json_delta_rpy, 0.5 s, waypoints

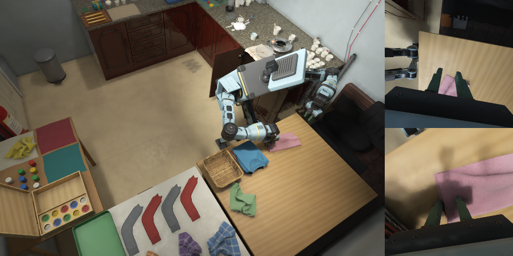R 480 -97 777, 3 14 -99, 21 97 14, 33. L 460 230 908, -2 0 -100, 100 0 -2, 31. Base. Camera 1056 -1060 2361, -50 27 -83, 44 90 3

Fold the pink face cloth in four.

{"right": {"position": {"x": 0.6, "y": 4.7, "z": -2.1}, "rotation": {"roll": 0.1, "pitch": 0.1, "yaw": 0.0}, "grip": 0.19}, "left": {"position": {"x": 0.4, "y": 0.0, "z": -0.1}, "rotation": {"roll": 0.1, "pitch": 0.2, "yaw": -0.2}}, "base": {"forward": -0.1, "left": 0.3, "turn_left": 0.0}}
